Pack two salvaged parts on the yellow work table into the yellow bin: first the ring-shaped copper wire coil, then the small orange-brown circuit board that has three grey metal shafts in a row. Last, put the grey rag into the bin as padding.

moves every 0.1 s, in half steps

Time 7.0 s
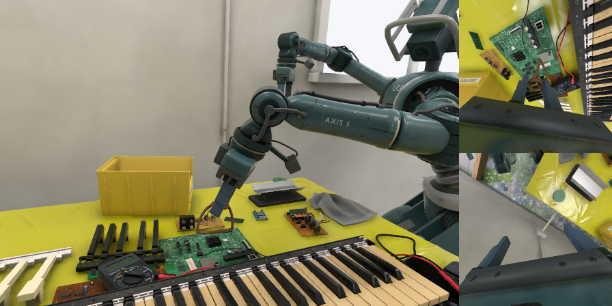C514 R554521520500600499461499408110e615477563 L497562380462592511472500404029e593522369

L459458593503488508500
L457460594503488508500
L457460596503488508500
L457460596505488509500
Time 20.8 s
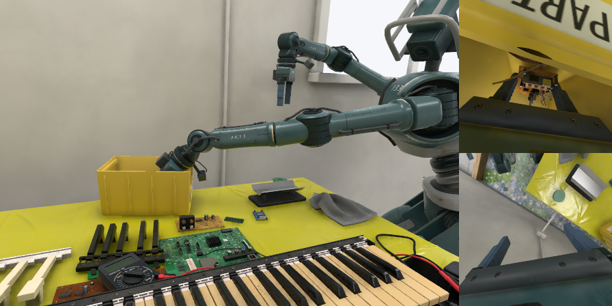C514 R554521520500600499461499408110e614477563 L444582444428569500509509401068e557530434

L500500500500500500512
hold
hold
hold
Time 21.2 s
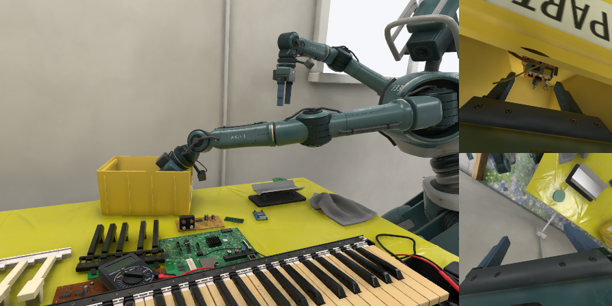C514 R554521520500600499461499408110e614477563 L444582444428569500509509401080e557530434

hold
hold
L498476500
L500450500
L502420498
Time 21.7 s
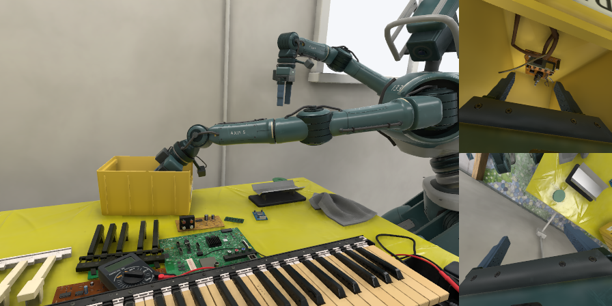C514 R553521520500600499461499408110e615477563 L444577444428569500509509401080e557527430

L510406499500502498465
L534408503499504494500e507448426
L562422506495508487500
L590450506494512481500
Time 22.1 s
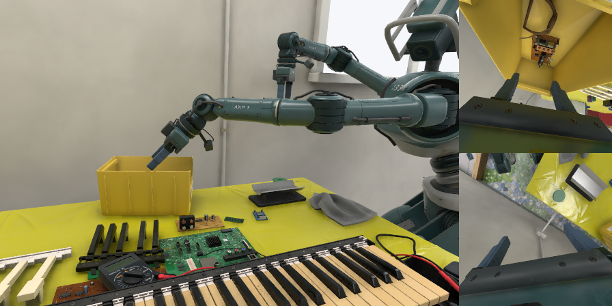C514 R554521520500600499461499408110e614477563 L451558445431573501506507400060e558517415

L606472510492516479500
L614484510492516477500
L615488513492516475500e527480442
L617492513492518475500e529482446
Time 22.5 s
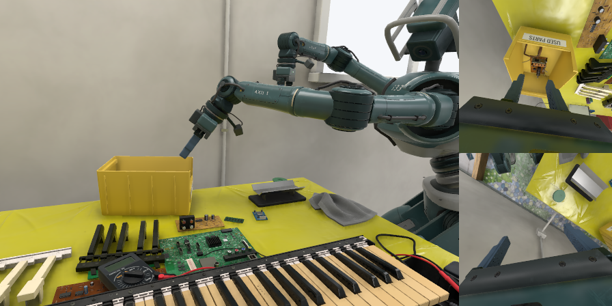C514 R554521520500600499461499408110e614477563 L475554447444583503496501400045e565513399

L618496511492518475500e528488452
L618502511492516475500
L618508511492516473500
L615510513492518473500
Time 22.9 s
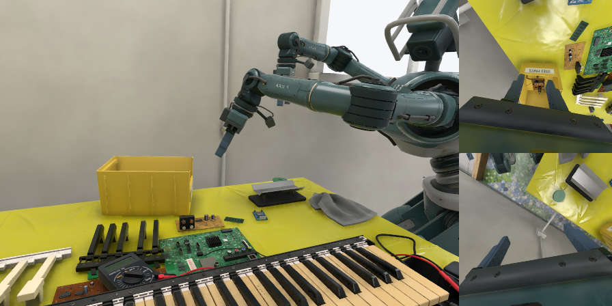C514 R554521520500600499461499408110e614477563 L500554449459591504484497401045e570512390

L616514511492518475500
L616518511490516475500
L616522511490516473500e514498483
L616522511492516473500e511498487
